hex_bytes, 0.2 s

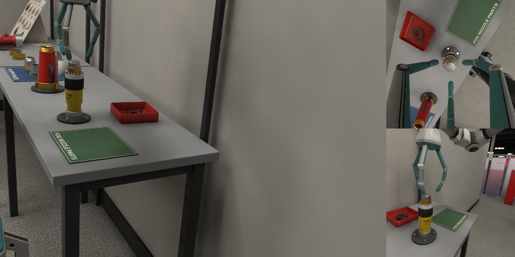R -335 221 1192, 0 100 0, -89 0 -46, 71, tips 0 -43 200, 36 21 199, -36 21 200. Base. Camera 1189, 3 33 94, 99 -10 0

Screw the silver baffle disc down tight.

90982D6978008008006FA8007A07FD85E8357FF7A582F801800800800
